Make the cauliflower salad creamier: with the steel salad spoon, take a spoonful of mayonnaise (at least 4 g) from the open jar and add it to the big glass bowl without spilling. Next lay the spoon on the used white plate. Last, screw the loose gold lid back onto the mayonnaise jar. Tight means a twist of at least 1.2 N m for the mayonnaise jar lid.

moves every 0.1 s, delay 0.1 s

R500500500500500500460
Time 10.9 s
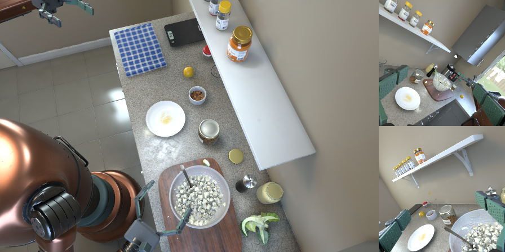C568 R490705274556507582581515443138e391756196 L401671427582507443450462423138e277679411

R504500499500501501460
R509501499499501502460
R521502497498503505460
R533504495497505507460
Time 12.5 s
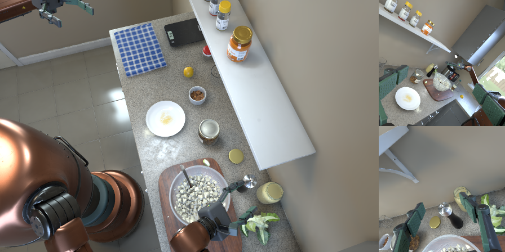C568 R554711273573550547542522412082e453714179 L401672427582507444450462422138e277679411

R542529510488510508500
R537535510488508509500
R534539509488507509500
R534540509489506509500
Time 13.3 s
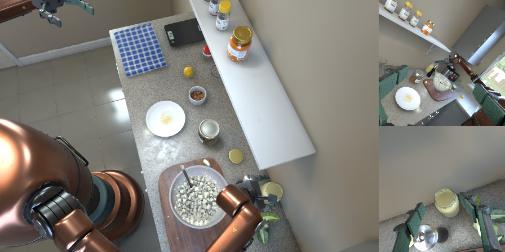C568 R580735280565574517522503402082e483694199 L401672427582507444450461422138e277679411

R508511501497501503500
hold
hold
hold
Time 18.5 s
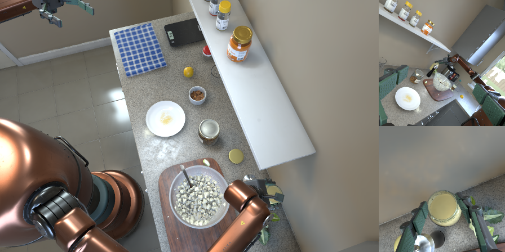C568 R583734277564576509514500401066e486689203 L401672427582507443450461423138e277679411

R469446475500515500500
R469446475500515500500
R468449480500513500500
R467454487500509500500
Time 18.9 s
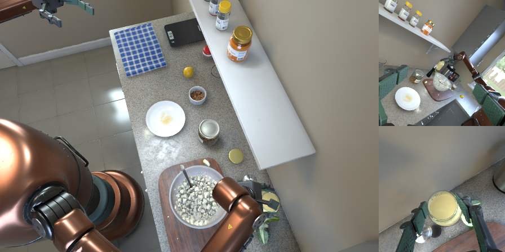C568 R573716269564577498497500400066e483686199 L401672427582507443450461423138e277679411

R465463500500502500500e498491498
R462472514500496500500
R459483530500488500500
R457491542500483500500
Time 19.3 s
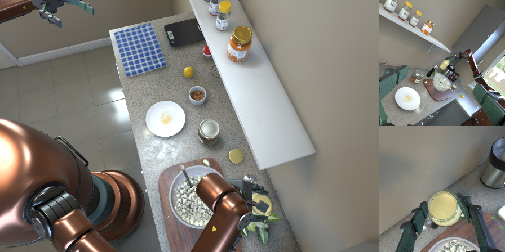C568 R561703267564577495492500400066e482684198 L401672427582507443450461423138e277679411

R456496548500479500500
R455497550500479500500
R454496550500478500500
R453495549500478500500e506491509
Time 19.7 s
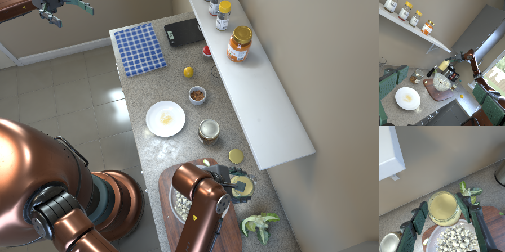C568 R546701283564577509514500401066e483684199 L401672427582507443450461423138e277679411

R452494547500479500500e506489509
R451493545500480500500e507487511
R449491544500480500500e508485514
R449490543500480500500
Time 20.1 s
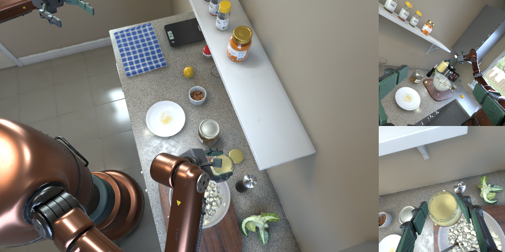C568 R529699300559577525539500408066e486680203 L401672427582507443450461423138e277679411

R449490542500480500500
R450493540500481500500
R455501536500481500500
R462512531500481500500
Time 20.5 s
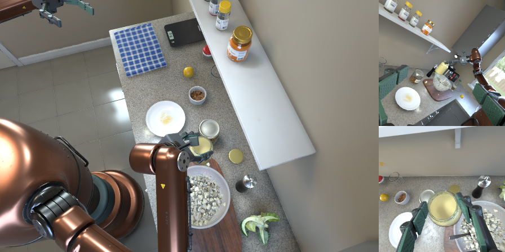C568 R512697315551577538560500420066e489674209 L401672427582507443450462422138e277679411

R471529524500480500500e499504496
R479542518501480500500e496514490
R485554512501480500500e493522483
R489559510501480500500e492522482
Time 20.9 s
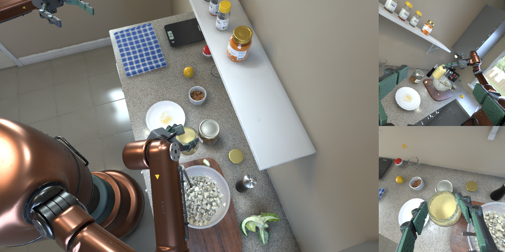C568 R500706325541577549577500436066e489674210 L401672427582507443450461423138e277679411

R490562508500480500500
R491561508500481500500
R492558507500483500500
R493553505500486500500
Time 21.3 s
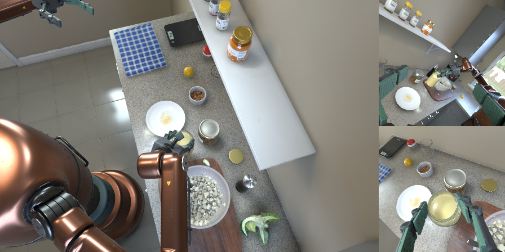C568 R497728329528577558590500457066e487680205 L401672427582507443450461422138e277679411

R495545503500491500500e501501501
R496536501500494500500e502498503
R498526500e502497503
R499518499e501500501
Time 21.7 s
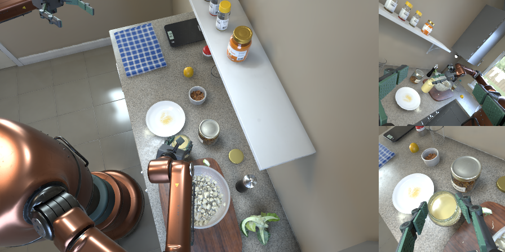C568 R495746331520577561595500469066e487681205 L401672427582507443450461422138e277679411

R500510499e501500501
Re500501499
hold
hold
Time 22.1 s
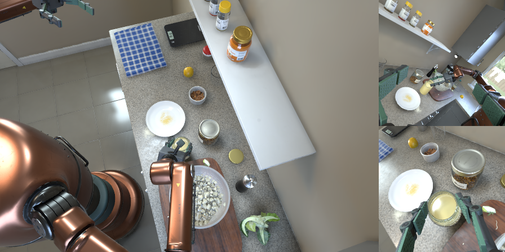C568 R495751331519577561595500470066e488681206 L401671427582507443450462422138e277679411

R499498499
hold
hold
R499498499501500500500 L499499499
R499499499 L498499499
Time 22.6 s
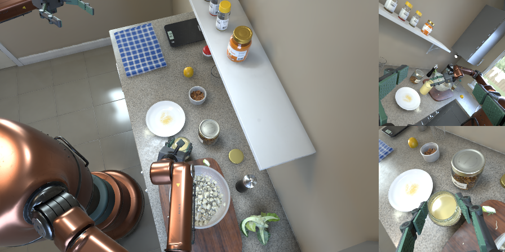C568 R495751331519577561595500470066e488681206 L401672427582507443450461422138e277679411

hold
hold
hold
hold
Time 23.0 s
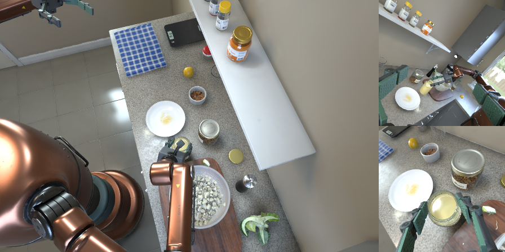C568 R495751331519576562595500470066e487682205 L400671427582507443450461422138e276679411

R499500500 L503502495501501501460
R499503500500500500518 L508505489503501503460
L517509479506503506460
L524513471509504509460
R500496498 L532518461512506511460e521480504
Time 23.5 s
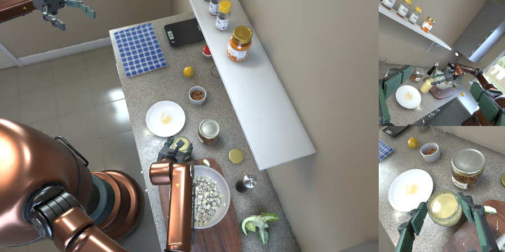C568 R495752331519577561595500470075e487681206 L403673424581511443450462422124e278678411

R499490495 L536520456514506513460
R498481491500501500500 L538522452515506514460
R499474486500502500508 L538522452516506514460
R504468481500504500500 L538522452516506514460
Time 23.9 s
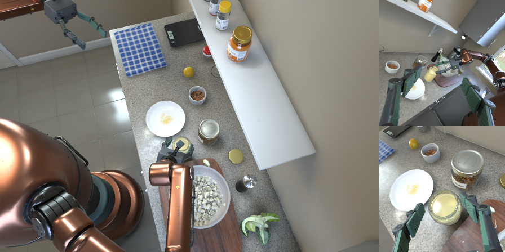C568 R494749329519576561595500470084e486683203 L415680409573532440449467420088e287671413

R510467475499507500500e482511477 L539522453516507514460e547467498
R520469471499512500500 L539522453516506515466e552463494
R528473468499516500500 L539522453515506514500e555462490
R536478466499520499500 L538522453514506513500e557470488
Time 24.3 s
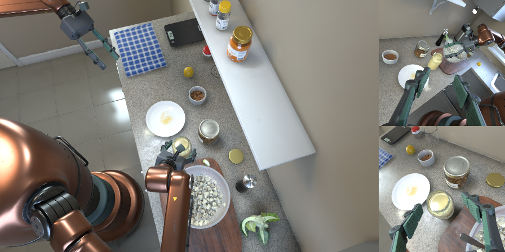C568 R497737321524577559593500463092e480687195 L429688391561555443447474419052e303660412

R539480464498521499500 L538524454513506511500e557474485
R541481464498522499500e491510491 L538525454511506508500
R542480464498522499500e495514497 L538527455509506506500
R542481464498523499500 L537528455507506504500
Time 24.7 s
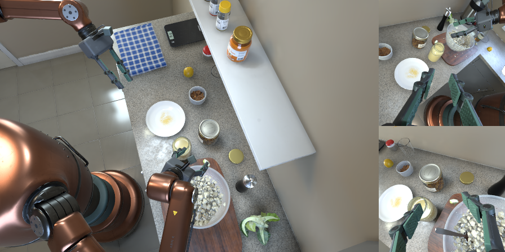C568 R512729307540578549579499439092e474692189 L445698372546573450444480420036e329649406

R541481463498523499500 L537529455506506502500
R539482461499523499500 L537529455506506501500
R538484458499523499500 L536529455505506501500
R536487453499523499500 L536529455505506501500
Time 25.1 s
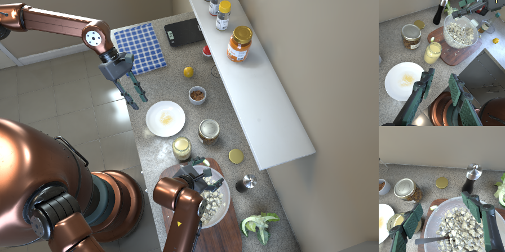C568 R525723295550578537562497422092e473693189 L457708358540578452439483423036e344651401

R534491449500523499500 L537529455505506501500
R531493446500523499500e489516492 L537529455505507501500e550511466
R529495444501522499500e488518492 L536528455505508500500e549512463
R528495443501522499500 L535526456506509499500
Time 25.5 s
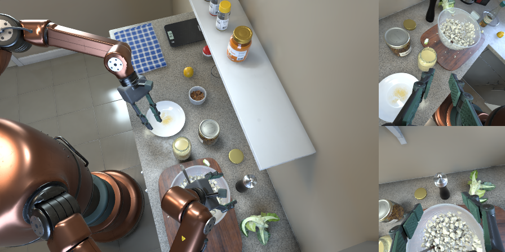C568 R537719277559578522538497407092e470696186 L470718342534582453432487427036e362655390

R528496442501522499500 L534524457506511498500
R528495443501523499500 L532522458506513497500
R528495445501522499500 L530521460505514496500
R525496450501520499500 L528518464504514495500
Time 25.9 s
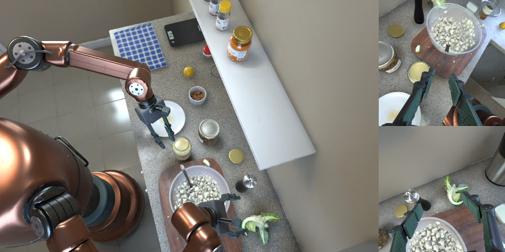C568 R547718257563577507512499401092e465700183 L483728326528585455423492437036e379661375

R521497456500517499500 L524516469504512495500
R515497468500513500500 L517511476503509496500
R510497479500509500500 L511507484502506498500
R505497490 L505503493501503499500
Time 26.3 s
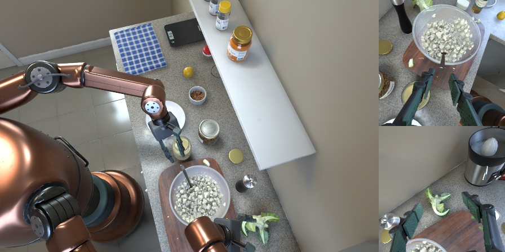C568 R556717240563577494490500401092e464700182 L492734314525586454414498450036e389670360

R501499496499502499500 L502501498
hold
L499499500500500499500
hold
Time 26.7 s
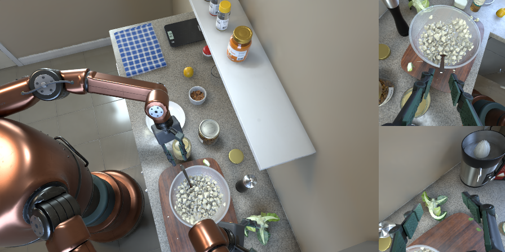C568 R557717237563577491485500401092e464699182 L493735312524586455412499452036e391672357

hold
hold
hold
R499498501 L499500501
hold
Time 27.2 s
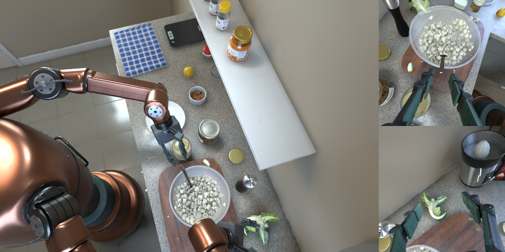C568 R557717237564577490485500401092e464699182 L493735312525586455412500452036e391672357

L500500502
R500499501
hold
hold
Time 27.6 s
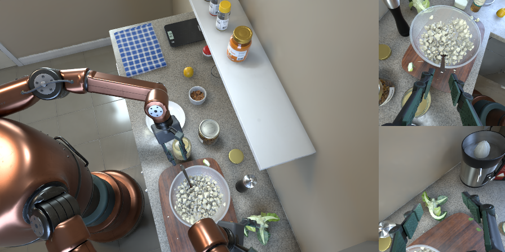C568 R557716238564577490486500401092e464699182 L493735312525586454412500452036e391672357

hold
L500502499500500500496
L501505497
L502510494
L503513492
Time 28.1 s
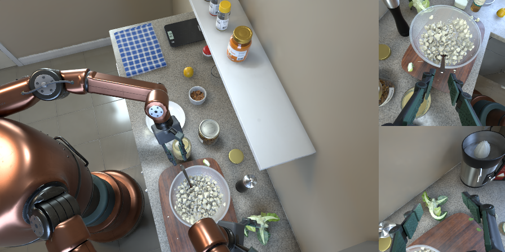C568 R557716238564577490486500401092e464699182 L494736312524586454412500452032e391673357

L504517490
L505519490
L505517491
L503514493
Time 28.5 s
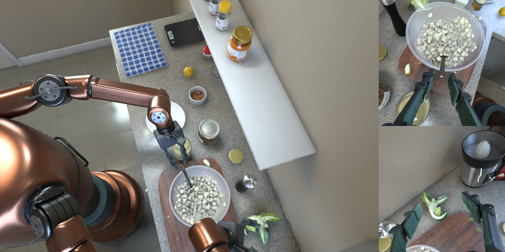C568 R557716238564577490485500401092e464699182 L495741309524586454412500452032e393677353

L502508496
L501505498
hold
hold
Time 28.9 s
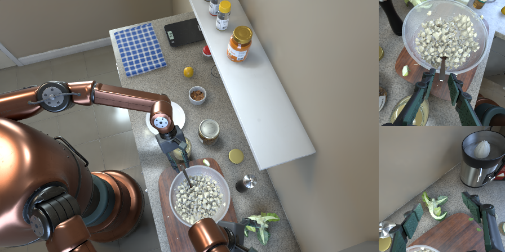C568 R557716238564577490485500401092e464699182 L496745307524586454412500452032e394681350

hold
L499500500500500500468
hold
hold
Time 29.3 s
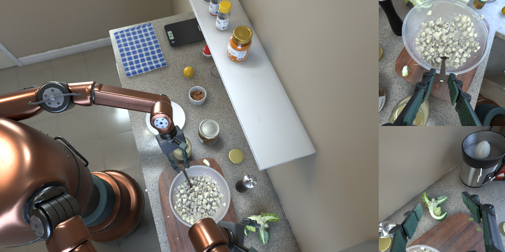C568 R557716238564577490485500401092e464699182 L496746306524586455412500452029e394681350

hold
hold
hold
hold
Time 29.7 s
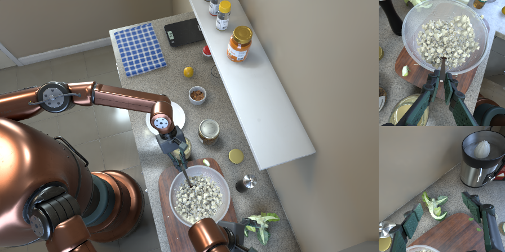C568 R557716238564577490485500401092e464699182 L496746306524586455412500452013e394681350

hold
L499498501
L498495502
L497491505
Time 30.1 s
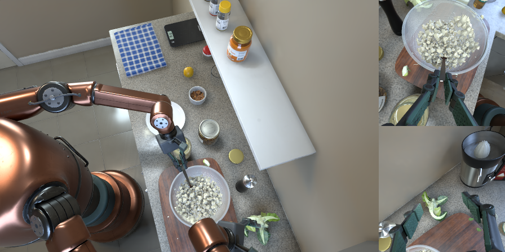C568 R557716238564577490485500401092e464699182 L496746307524586455412500452012e394681350

L495485507
L494479510
L492472512
L492467513
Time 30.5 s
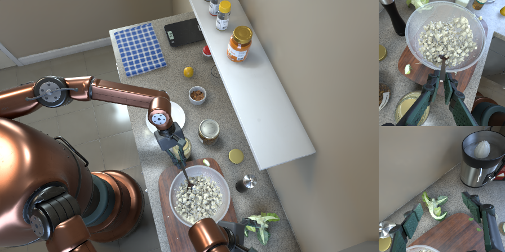C568 R557716238564577491486500401092e464699182 L495740309525586455412500452012e393677353

L492461513
L493457513500500500500
L493455513500498500500
L491454516501495501500e490465509
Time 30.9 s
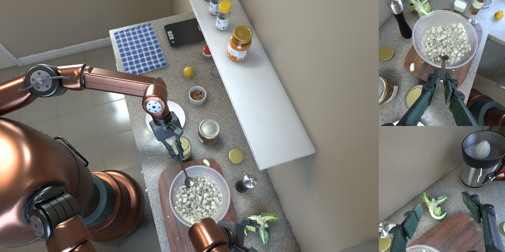C568 R557716238564577490486500401092e464699182 L493726314525586455412500452012e390669358

L489456522502492502500
L487459529503488503500
L485464535503485504500
L482471540504482505500
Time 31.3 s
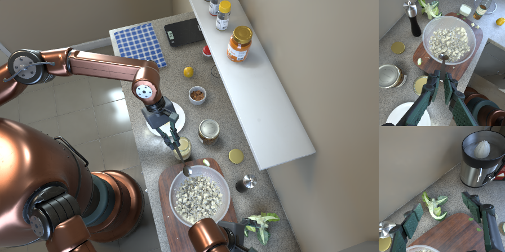C568 R557716238564577491486500401092e464699182 L489711322528588461418500442012e385656362

L480479543505481506500
L479488541506482506500
L480495537505485505500
L483500529504488504500
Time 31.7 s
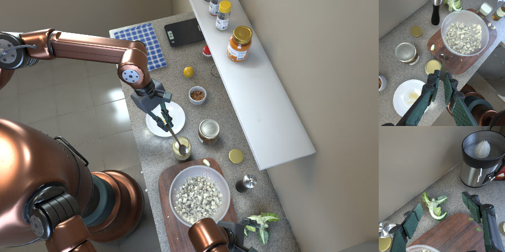C568 R557716238564577491486500401092e464699182 L482704337529592473434499425012e377644368

L487502522503491503500
L492502513502495502500
L496501506
hold
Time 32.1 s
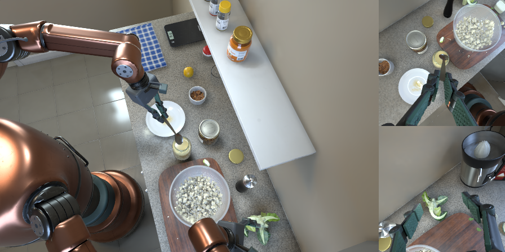C568 R557716238564577491485500401092e464699182 L478705344529593479442500419012e372639371

hold
hold
L500503500501499500500
L501509499501499501500
L503518497502500502500
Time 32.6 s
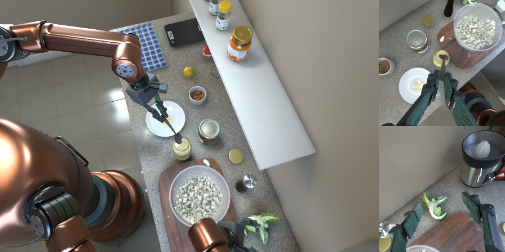C568 R557716238564577490486500401092e464699182 L478705344529594480442500418012e373640370

L505526496503500502500
L507534494504500503500e516513487
L508538494504499503500e518515485
L509539493504500504500
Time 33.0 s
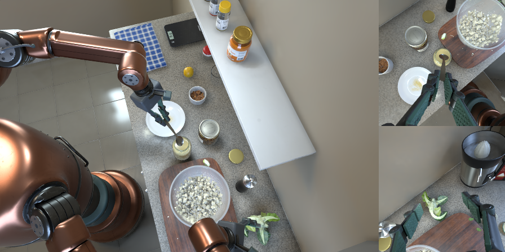C568 R557716238564577490486500401092e464699182 L480713343526595483442501418012e376643368

L509539494504500504500
L509537494504500504500
L508536495503500503500
L505531495501500501500
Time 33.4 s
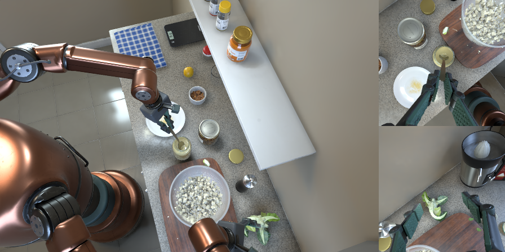C568 R557716238564577490485500401092e464699182 L484729340520597488442501418012e386654360

L502526498498500497500
L497515502495500493500
L493506506492500489500
L488496509491500487500
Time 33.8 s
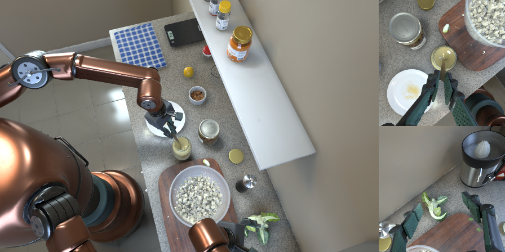C568 R557716237563577491486500401092e464699182 L485738339522597486442502418012e385657363

L485492510490500487500
L483489510490500487500
L482489511490500487500
L482490512490500486500
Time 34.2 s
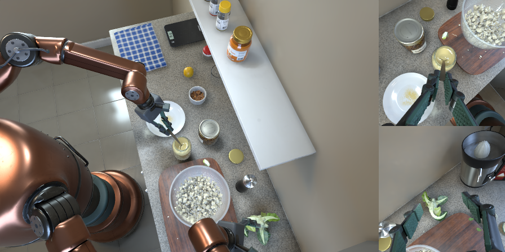C568 R557716238564577491486500401092e464699182 L480736343539588475443502418012e370654383

L481492513489500486500
L480495514489501486500e457523541
L479497514489501486500
L481497513489501485500
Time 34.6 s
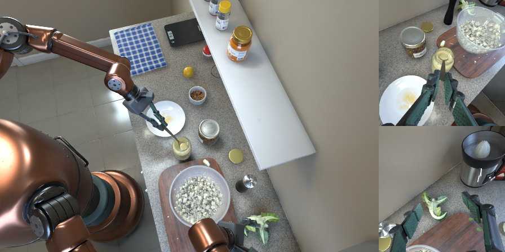C568 R557716238564577491486500401092e464699182 L473733348554576464443502418012e354661398

L482496512488500484500
L486493510489500485500
L489491508490500487500
L494491504493500490500
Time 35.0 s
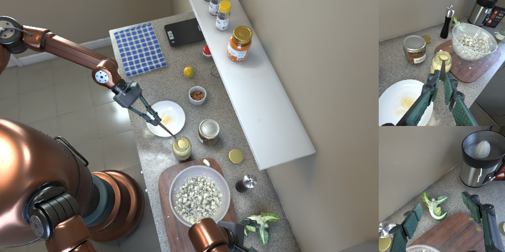C568 R557716238563577491486500401092e464699182 L468732352566561456443501418012e342674407

L497492502495500494500
L499494500
hold
L499499501500500499500
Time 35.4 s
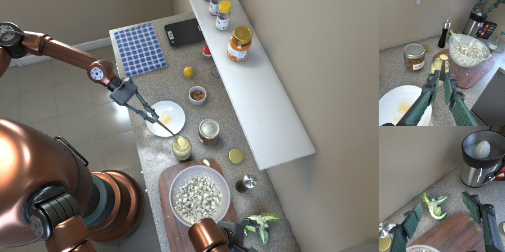C568 R557716238564577491486500401092e464699182 L466729353571552452443501418012e336683409

hold
L499500500
hold
hold
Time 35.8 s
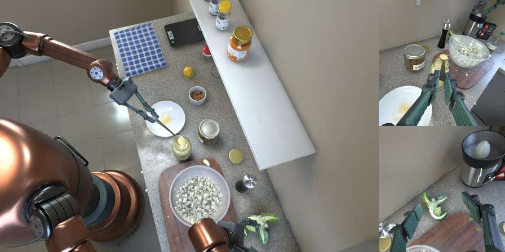C568 R557716238564577490486500401092e464699182 L466729353571551452443501418012e336683410

hold
hold
hold
hold
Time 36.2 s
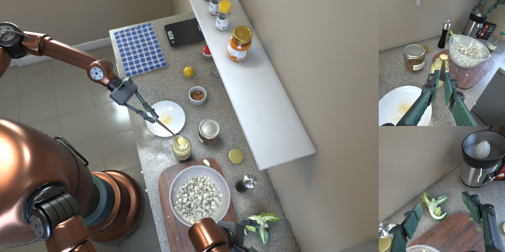C568 R557716238564577490486500401092e464699182 L466729353571551452443501418012e336683410

L501499495
L503497489500500501500
L507495478501500502500
L510492469502500503500
